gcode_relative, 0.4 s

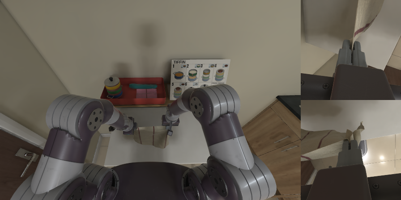R 377 -113 353, 11 2 -99, 0 -100 -2, 2. L 370 113 351, 35 -9 -93, -94 -2 -35, 6. Base. Head 0 48. Camera 20 0 1013, 67 0 -74, 0 -100 0

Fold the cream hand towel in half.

T1 G91 G1 X0.0 Y-0.4 Z0.1 A0.0 B0.0 C0.0 S0.0
T2 G91 G1 X-0.1 Y-0.5 Z-0.1 A0.0 B0.0 C0.0 S0.2
